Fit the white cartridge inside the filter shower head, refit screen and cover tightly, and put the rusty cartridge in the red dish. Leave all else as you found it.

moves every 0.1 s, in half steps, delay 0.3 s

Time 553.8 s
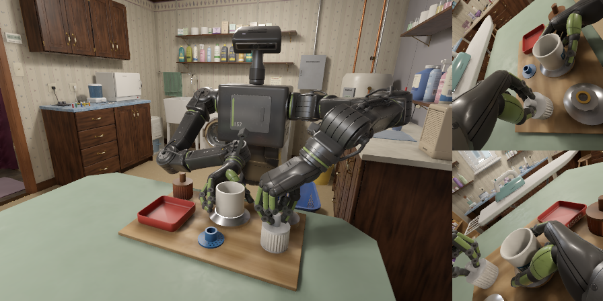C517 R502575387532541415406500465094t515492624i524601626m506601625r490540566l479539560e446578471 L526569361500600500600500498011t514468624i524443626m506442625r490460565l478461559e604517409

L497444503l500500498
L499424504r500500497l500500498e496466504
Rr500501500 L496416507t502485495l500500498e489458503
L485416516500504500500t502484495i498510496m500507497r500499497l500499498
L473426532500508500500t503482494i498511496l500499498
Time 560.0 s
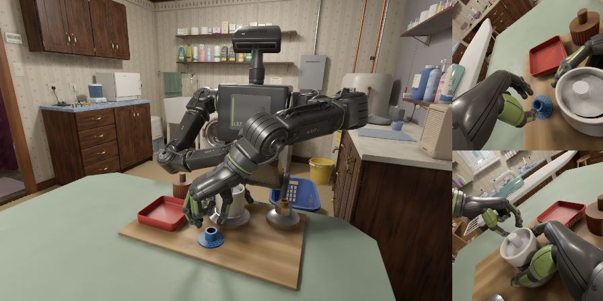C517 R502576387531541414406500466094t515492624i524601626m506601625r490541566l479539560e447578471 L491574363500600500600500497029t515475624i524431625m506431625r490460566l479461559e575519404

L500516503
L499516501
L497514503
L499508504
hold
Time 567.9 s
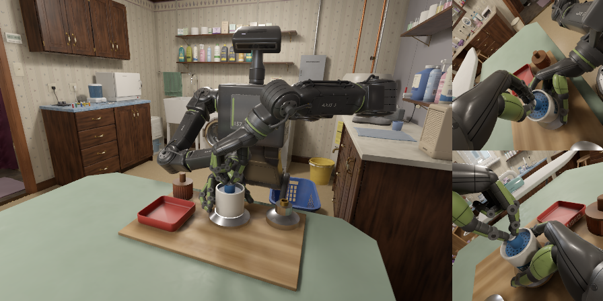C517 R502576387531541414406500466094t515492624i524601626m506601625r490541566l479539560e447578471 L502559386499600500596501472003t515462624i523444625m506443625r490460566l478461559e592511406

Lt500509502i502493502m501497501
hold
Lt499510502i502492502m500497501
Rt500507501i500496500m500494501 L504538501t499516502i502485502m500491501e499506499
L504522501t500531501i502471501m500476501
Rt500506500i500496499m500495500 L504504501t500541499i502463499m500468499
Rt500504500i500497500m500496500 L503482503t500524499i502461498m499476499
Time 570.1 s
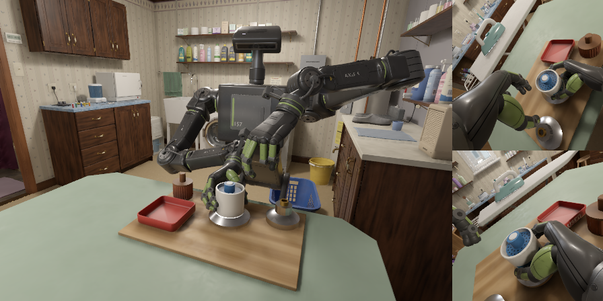C517 R502575387531541414406500465063t515509625i524587625m506588625r490541562l479539556e447578471 L523552385500600500575500566054t515487625i524418625m506418626r490460566l478461559e614492421

Rr499500497l500500498 L533544500500452500500e502522489
L530548500500458500500e493516488
L523540502499466499500e488510489
Rr500501498l500501499 L516528504499474499500e494516489
L507514501500486500500
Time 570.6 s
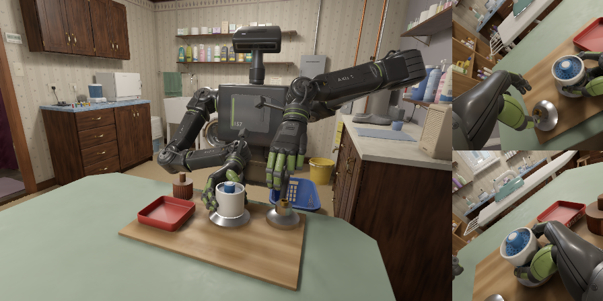C517 R502576387531541414406500466063t516509624i525586625m507588625r490540559l479539553e447578471 L532559385500600500539500592054t515487625i524418625m506418626r490460566l478461559e615494421

hold
Rr500502499l500501499
L499498504
hold
L499506504
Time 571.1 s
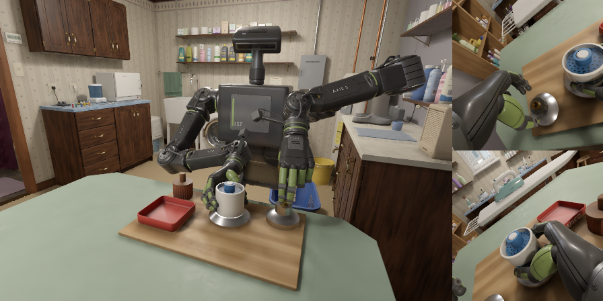C517 R502576387531541414406500466063t516509624i525586625m507588625r490542556l478541551e447578471 L536566384500600500520500598054t515487625i524418625m506418626r490460566l478461559e614497419

L500512503
L500516503
L499516504
L499520504
L499522504e500520492
L499522501e501526490
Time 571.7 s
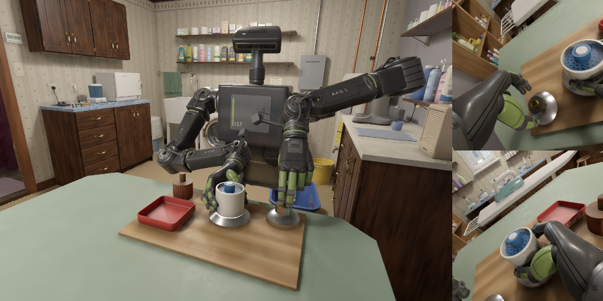C517 R502576387531541414406500466063t516509624i525586625m507588625r490543556l478541551e447578471 L536569385500600500520500598054t515487625i524418625m506418625r490460566l478461559e614498418

L499522501e500524492
L500512503e501514496
L500502503
hold
hold
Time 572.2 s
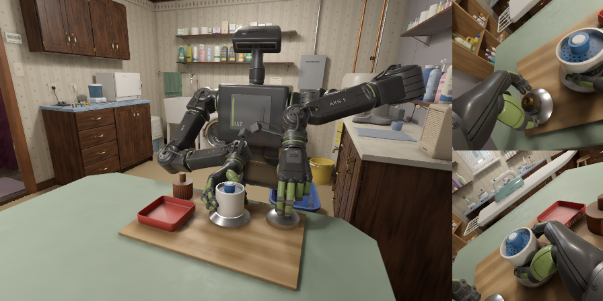C517 R502576387531541414406500466063t516509624i525586625m507588625r490543556l478541551e447578471 L536575385500600500520500598054t515487625i524418625m506418626r490460566l478461559e614503416

Lt500496500i500505500m500505500
hold
Lt500496500i500505500m500505500
Lt500496500i500505500m500505500
Lt500496500i500505500m500505500
Lt500496500i500505500m500505500
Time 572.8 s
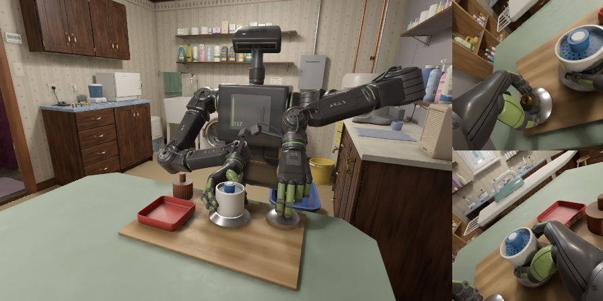C517 R502576387531541414406500466063t516509624i525586625m507588625r490543556l478541551e447578471 L536576385500600500520500598048t515485625i524422625m506422626r490460566l478461559e614504416

Lt500495500i500505500m500506500
Lt500500499i500502500m500501500
Lt501489498i499504499m500505498r500500499
Lt502478495i498509498m500509496r500500497l501500497
L499494501500498500500t503470492i498513497m499513495
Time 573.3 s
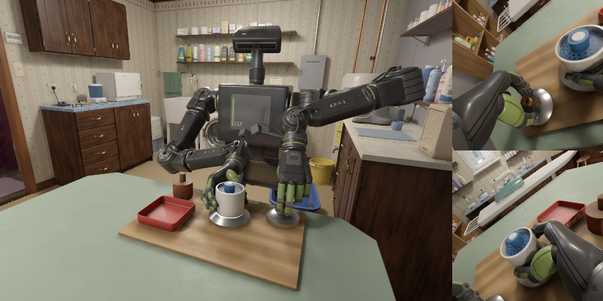C517 R502576387531541414406500466063t516509624i525586625m507588625r490543556l478541551e447578471 L536576385500600500520500598037t515481625i524429626m506429626r490460566l478461559e614504416

L499474501500486500500r500500497
L499450501500470500500t502471491i499515496m500514495r500500497l501499498
L499430501499458499500r500500497l501499498
L496416502499450499500i498515496r500500497l500500498e459450503
L492412503500444500500m499515495r500500497l500500498e448444503
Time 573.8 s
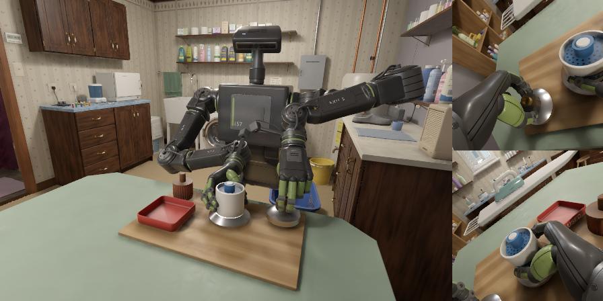C517 R502576387531541414406500466063t516509624i525586625m507588625r490543556l478541551e447578471 L536572385500600500512500599034t516478624i524429625m506429625r490460563l479461556e613503416

L487418502500442500500e441448502
L477436504499440499500r500499498l500499498e426458497
L466458504499440499500e415470494
L453476503500440500500e402480493
L446488505500442500500r499499499l500499499e395480501
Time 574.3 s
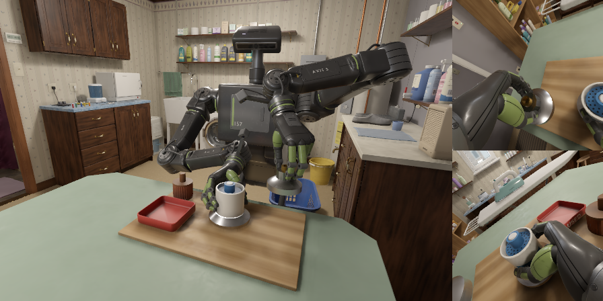C517 R502576387531541414406500466063t516509624i525586625m507588625r490543556l478541551e447578471 L533550385500600500458500591034t515478624i524429625m506429625r491460558l479460553e597488416

L442494506499442499500e391482508
Rt505557478i496467493m499468492 L442494506499442499500e390486515
L441496505499442501500t501472491r500499499e393496518
L441496505499442501500e401514515
L442498506499444501500
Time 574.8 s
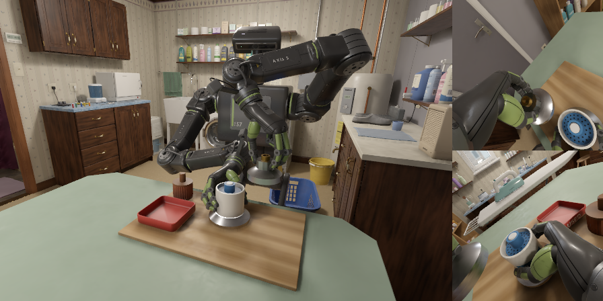C517 R502576387531541414406500466063t516509624i525586625m507588625r490543556l478541551e447578471 L520547386500600501419500558034t515478624i524429625m506429625r490459557l478458551e575483416

R500500503 L446498505499446501500
L456500503499456501500e431534509
L470506502497468500500e445520515
L484514502499482501500e468514508
L494520503e489514498
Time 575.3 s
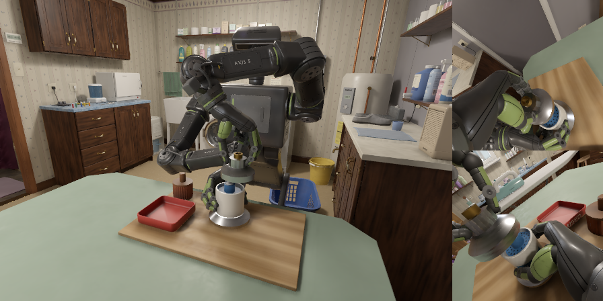C517 R502576387531541414406500466063t516509624i524586625m507587625r490543556l478541551e447578470 L505547387500600501400500509034t515478624i524429625m506429625r490458556l478458551e549488420

L501512501e500512492
L501502501e500504497
L501498501e497500500
Le499502499
hold
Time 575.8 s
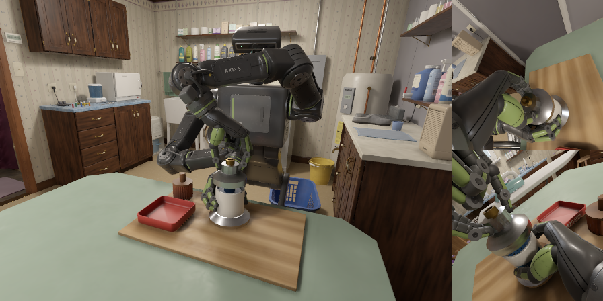C517 R502576387531541414406500466063t516509624i524586625m507587625r490543556l478541551e447578471 L502551387500600500400500497034t514478624i524429625m506429625r490458556l478458551e542492421

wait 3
L501498501
hold
hold
L503504503
L503512503
L503514503e502516489
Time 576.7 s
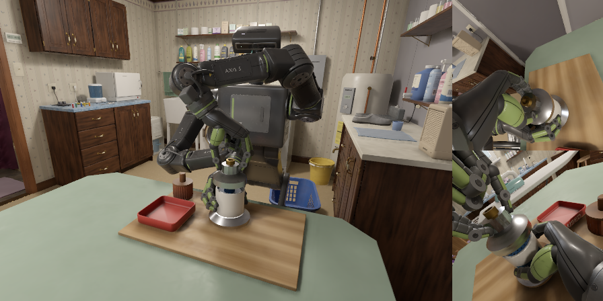C517 R502576387531541414406500466063t516509624i524586625m507587625r490543556l478541551e447578471 L502551387500600500400500498034t514478624i524429625m506429625r490458556l478458551e542493421

L501512501e504520487
L501510501e501516490
L500508503e501514493
L500508503e501514493
L501510501
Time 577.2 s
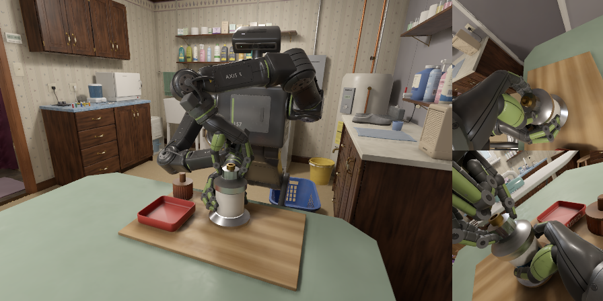C517 R502576387531541414406500466063t516509624i524586625m507587625r490543556l478541551e447578471 L502555387500600500400500497034t514478624i524429625m506429625r490458556l478458551e543495419

hold
hold
L500500503501528499500e511500494
L501498501501558499500
L503498500500580500500e542466496
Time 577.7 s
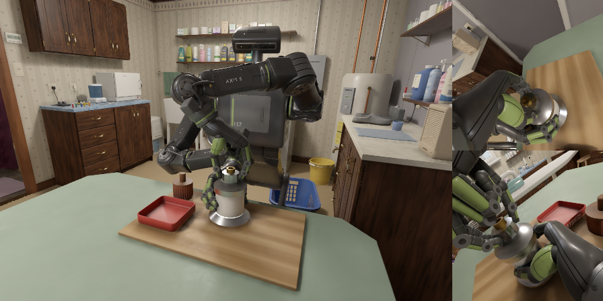C517 R502576387531541414406500465063t516509624i524586625m507587625r490543556l478541551e447578471 L502557387500600500400500497034t515478624i524429625m506429625r490458556l478458551e543497418

L503500500500594500500
L503500500501602499500
L503500500501604499500
L503500500501604499500
L503502500501604499500
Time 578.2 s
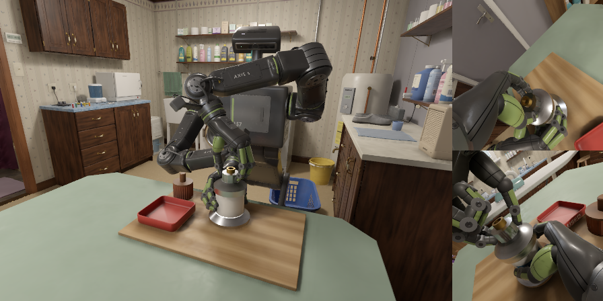C517 R502576387531541414406500466063t516509624i524586625m507587625r490543556l478541551e447578471 L502557387500600500420500560034t515478624i524430625m506430625r490458556l478458551e552492416

L503502500501604499500e594506487
L503502500501604499500
L501502501501602499500
L501504501503602500500e588536494
L503504500501596501500
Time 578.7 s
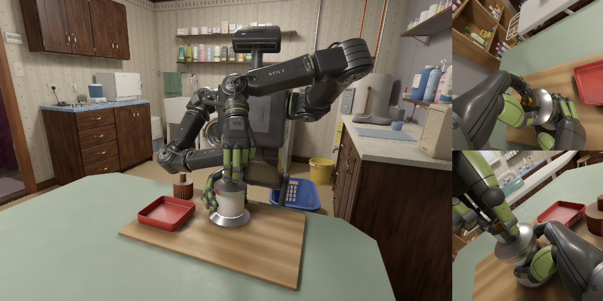C517 R502576387531541414406500466063t516509624i524586625m507587625r490543556l478541551e447578471 L502556387501600500506500600034t516478624i524430625m506430625r490458556l478458551e576489413

L503504500501588501500
L501504501503582500500
L501504501503576500500e518536492
L503504500501574499500
L501504501501578499500
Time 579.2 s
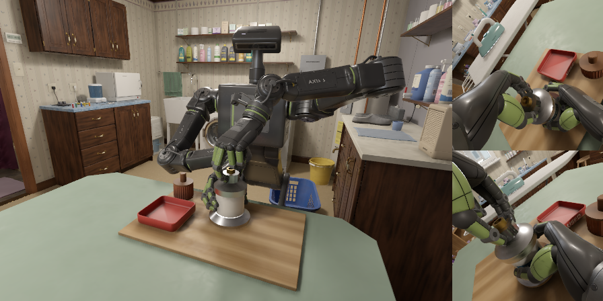C517 R502576387531541414406499466063t516509624i524586625m507587625r490543556l478541551e447578471 L502556387500600499586500551034t515478624i524430625m506430625r490458556l478458551e598501410

L500504500504580498500e475548482
L501504499504586498500
L500504500503594497500t499472491m500513495r500499499
L500502500503600497500e416532484
L503502500503604497500
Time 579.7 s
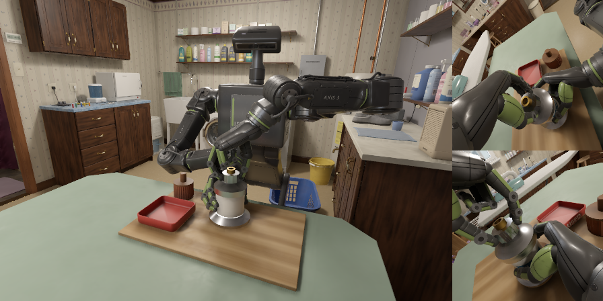C517 R502576387531541414406499466063t516509624i524586625m507587625r490543556l478541551e447578471 L502556386500600499599500487034t516478624i524429625m506430625r490458556l478458551e597509408

L501502499503606497500e383510500
L500502500503606497500
L500500500501592499500
L501500501501554499500
hold
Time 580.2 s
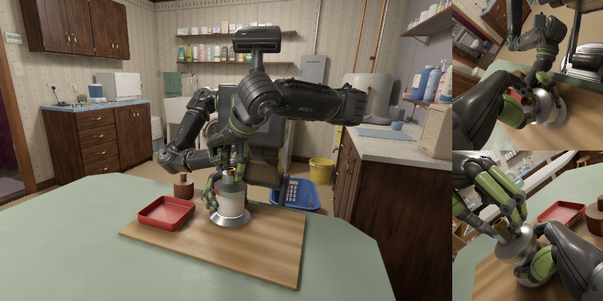C517 R502576387531541414406499466063t516509624i524586625m507587625r490543556l478541551e447578470 L503557386499600500538500407034t515478624i524429625m506429625r490457556l478458551e567517405

hold
Rt504557479i498468494m499469493 L501498501499498499500t501475493i498514496m500513496
L500498503499496499500t500489498i499506499m500506499
L500498503499490499500t500501500i500499500m500499500
L501498501500478500500t500502500i500497500m500497500e525494496
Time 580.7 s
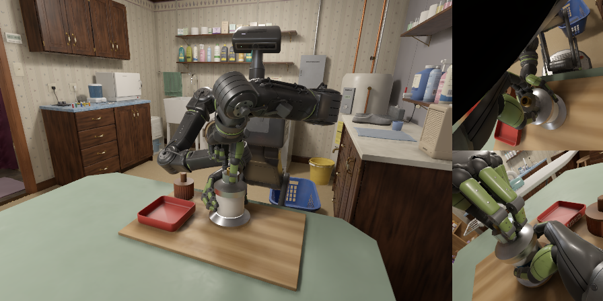C517 R502576387531541414406499466063t516509624i524586625m507587625r490543556l478541551e447578470 L503557386500600500515500401034t514478624i524429625m506429625r490457556l478458551e559517407

L501500501500444500500t501504500i500495500m500496500
L500500503497410500500t502508500i500492500m500492500r500502502l500501501
L500500503499394501500t501507500i500493500r500502506l500502505e620496495
L500498503500392503500t501504500i500497500m501497500r500501504l500501504
L499498504500394503500r500500503l500501503
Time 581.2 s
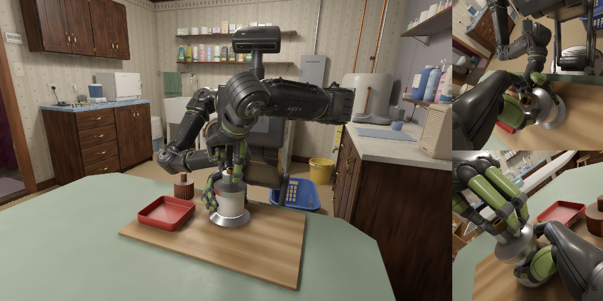C517 R502576387531541414406500466063t516509624i525586625m507587625r490543556l478541551e447578470 L503557386501600500545499411042t514482624i524425625m506424625r490457556l478458551e566516405

L499496504499396501500t501499500r500499504l500500502e583464520
L499496504499406501500t500499500r500500504e555440524
L497496503499416501500l501500502
L499498501499422501500r500500502
L499498501499424501500r500500502l500500502
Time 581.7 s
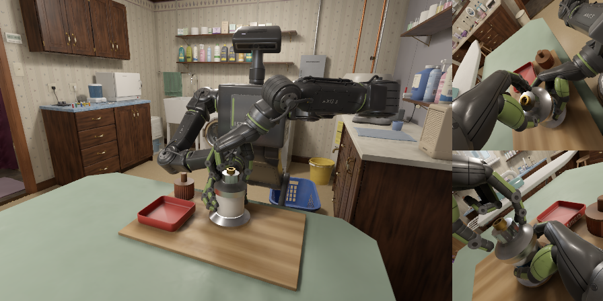C517 R502576387531541414406500466063t516509624i525586625m507587625r490543556l478541551e447578471 L503557386501600500599499489052t515487624i524420625m507420625r490459563l478460556e594511407

L499496501499426501500r500501501l500500502e485440519
L497496503499424501500r500501501
L497496503499418501500e465482500
L499498501499412501500
L499498501499402501500
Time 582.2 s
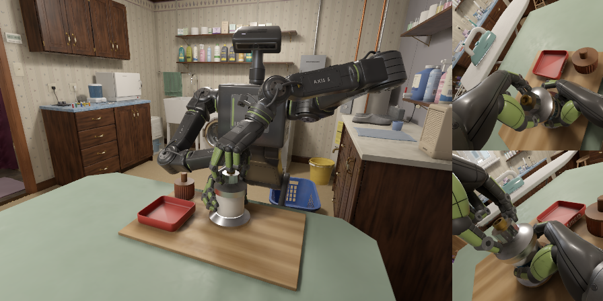C517 R502576387531541414406500466063t516509624i525586625m507587625r490543556l478541551e447578471 L503557387501600500577500564051t515486624i524420625m507420625r490460566l478460559e595492413

L497496500499396501500
L497496500500392500500e397476510
L497496503500390500500
L499496504499390499500
L499498504499392499500e403512513
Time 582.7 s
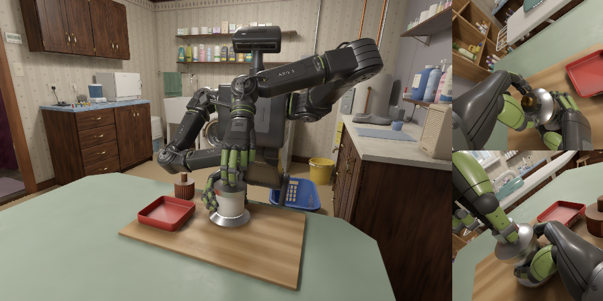C517 R502576387531541414406500466063t516509624i525586625m507587625r490543556l478541551e447578471 L502557386500600501496499600051t515486624i524420625m507420625r490460566l478460559e576488414

L499498504500392500500e409514519
L499498504499392501500
L499498504499392501500
L500500503499396501500
L500498503500430500500
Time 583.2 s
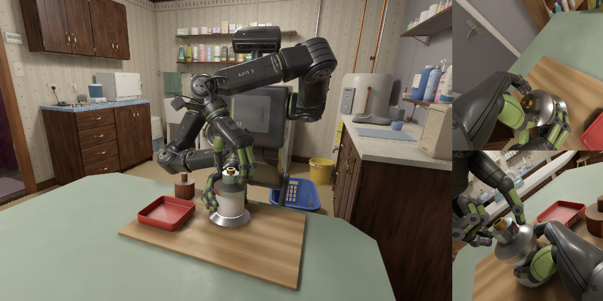C517 R502576387531541414406500466063t516509624i525586625m507587625r490543556l478541551e447578470 L502557387500600500418500557051t515486624i524420625m507420625r490460566l478460559e555489417

L501498501500472500500
hold
hold
Lt500496500i500504500m500504500
Lt500495500i500505500m500505500
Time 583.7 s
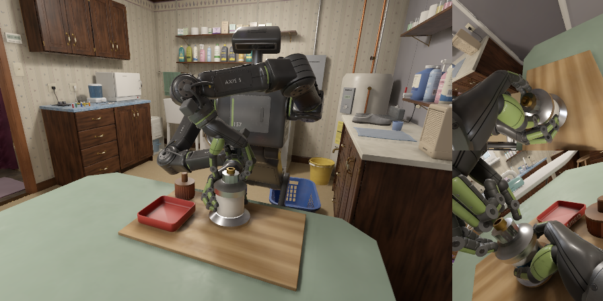C517 R502576387531541414406500466063t516509624i525586625m507587625r490543556l478541551e447578470 L502557387500600500400500497051t515486624i524420625m507420625r490460566l478460559e543498418

Lt500495500i500505500m500505500
Lt500496500i500505500m500505500
Lt500496500i500505500m500505500
Li500505500m500505500
Lt500501500i500501500m500501500
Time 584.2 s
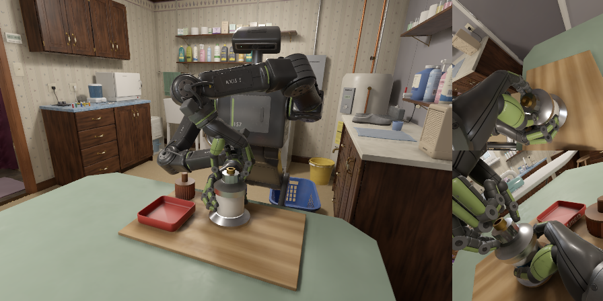C517 R502576387531541414406500466063t516509624i525586625m507587625r490543556l478541551e447578470 L502557387500600500400500497041t515481624i524425625m507425625r490460566l478460559e543498418

L500498503t501491498i499504499m500505498r500500499l501500499
Lt502480496i499509498m499509497r500500497l500500498
Lt502471492i498513497m499514495l501500497
L500498503500502500500r500500497
L501500501500522500500t502472492i498515497m500515495r500500497l501500498
L503500503500548500500i499515496r500500497l500500498
L503500503501574499500r500500497l500500498
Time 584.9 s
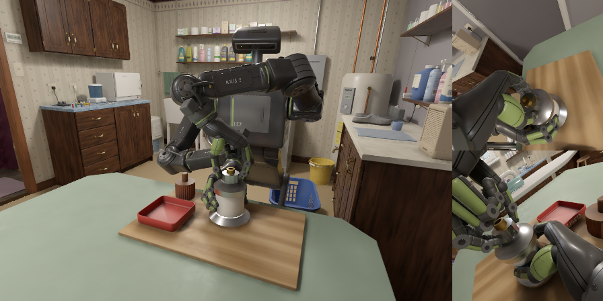C517 R502576387531541414406500466063t516509624i525586625m507587625r490543556l478541551e447578470 L502557387500600500400500497035t515478624i523429625m506428625r490460564l479460557e543498418

L501502501501594499500
L501502501501602499500t501471491r500500497l500499498e565464492
L501502501501604499500
L503502500501604499500
L503502500501604499500r499499499l500499498
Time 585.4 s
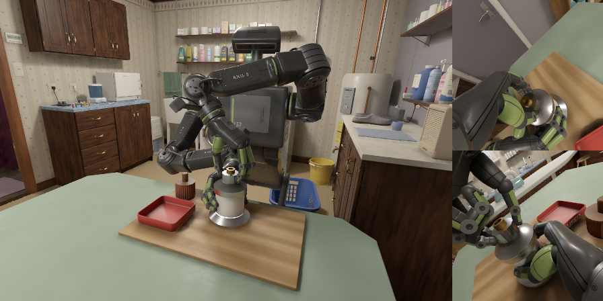C517 R502576387531541414406500466063t516509624i525586625m507587625r490543556l478541551e447578471 L502557387500600500424500565034t516479624i524430625m506429625r491460559l479460554e555490416

L503502500501602499500
L501504501501604499500
L501504501503604500500r500499499e599526491
L503504500503604500500
R499500501 L501504501501596499500
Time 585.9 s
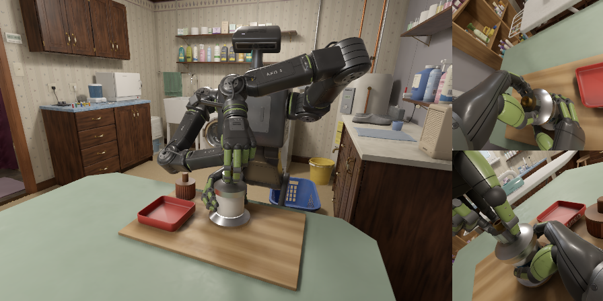C517 R502576387531541414406500466063t516509624i525586625m507587625r490543556l478541551e447578471 L502557387500600500502500600034t516478624i524430625m506429625r490459557l478459551e574489413

L501504501501586499500t500472491r500498499
L501504501503580500500e539536496
L503506500503578500500
L503506500503574500500e512540490
L503506500503574500500
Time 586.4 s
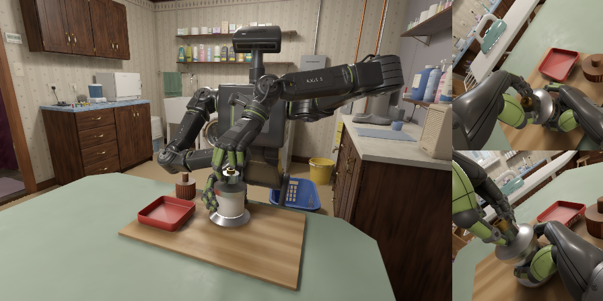C517 R502576387531541414406500466063t516509624i525586625m507587625r490543556l478541551e447578471 L502557387501600500584500554034t515478624i524430625m506429625r490457556l478458551e597499411

L501504501501580499500
L501504501503584497500
L501504501503590497500e440540479
L503504500503600497500
L501504499503604497500
